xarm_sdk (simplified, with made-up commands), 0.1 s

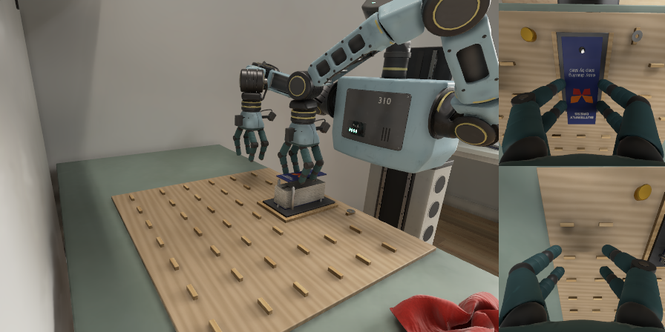R 345 -256 101, 0 0 -100, -2 100 0, 56, tips 19 -36 131, 19 36 131, -19 36 131, -19 -35 131. L 331 -36 101, -3 0 -100, -2 100 0, 44, tips 19 30 131, 19 -30 131, -19 -30 131, -19 30 131. Base. Camera 837 515 357, -51 -80 -31, -85 53 3
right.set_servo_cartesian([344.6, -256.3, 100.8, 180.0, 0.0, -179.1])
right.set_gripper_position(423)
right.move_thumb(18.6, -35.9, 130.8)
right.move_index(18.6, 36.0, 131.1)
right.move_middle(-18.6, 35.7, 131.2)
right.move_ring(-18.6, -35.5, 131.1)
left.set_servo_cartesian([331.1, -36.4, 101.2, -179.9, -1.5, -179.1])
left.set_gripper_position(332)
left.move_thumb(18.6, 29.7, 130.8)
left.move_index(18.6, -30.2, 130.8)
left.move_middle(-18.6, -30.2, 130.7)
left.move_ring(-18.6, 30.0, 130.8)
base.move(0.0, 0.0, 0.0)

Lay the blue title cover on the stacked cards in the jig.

right.set_servo_cartesian([344.8, -256.2, 100.7, 179.9, 0.0, -179.1])
right.set_gripper_position(426)
right.move_thumb(18.6, -35.5, 130.9)
right.move_index(18.6, 36.3, 131.1)
right.move_middle(-18.6, 36.0, 131.2)
right.move_ring(-18.6, -35.8, 131.2)
left.set_servo_cartesian([332.6, -36.3, 100.7, -179.9, -1.8, -179.1])
left.set_gripper_position(220)
left.move_thumb(18.6, 25.8, 130.4)
left.move_index(18.6, -22.3, 129.3)
left.move_middle(-18.6, -23.6, 129.7)
left.move_ring(-18.6, 23.0, 129.8)
